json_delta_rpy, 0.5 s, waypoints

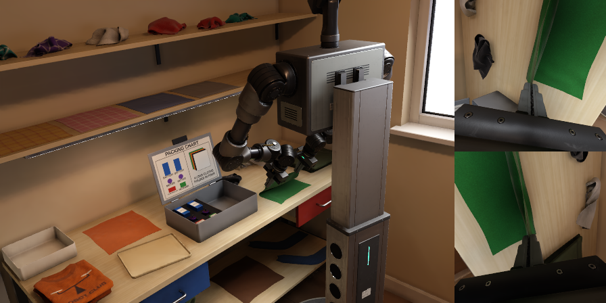R 442 -160 854, 52 12 -84, 82 19 54, 2. L 398 47 855, 53 12 -84, -82 -18 -55, 2. Base. Camera -1119 1072 1746, 82 -44 -36, -50 -86 -7

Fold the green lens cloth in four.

{"right": {"position": {"x": -35.5, "y": -8.2, "z": -32.8}, "rotation": {"roll": 0.8, "pitch": -2.3, "yaw": -0.4}, "grip": 0.05}, "left": {"position": {"x": -36.0, "y": -7.4, "z": -33.5}, "rotation": {"roll": 0.1, "pitch": -1.6, "yaw": 0.0}, "grip": 0.00}}
